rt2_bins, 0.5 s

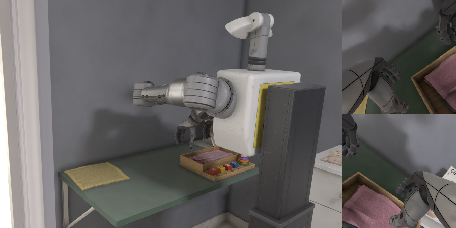R 546 -349 149, -1 0 -100, 100 -1 -1, 57, tips 13 14 134, 25 87 135, 7 87 135, -11 88 132. L 546 -157 149, 0 1 -100, -100 0 0, 57, tips 13 -14 134, 25 -87 135, 7 -88 135, -11 -88 131. Base. Camera -629 973 669, 74 -64 -22, -65 -76 4

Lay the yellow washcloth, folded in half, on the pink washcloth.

0 127 126 129 129 128 128 115 128 128 128 128 128 128 128 128 128 128 128 128 126 126 129 128 128 128 115 128 128 128 128 128 128 128 128 128 128 128 128 140 142 128
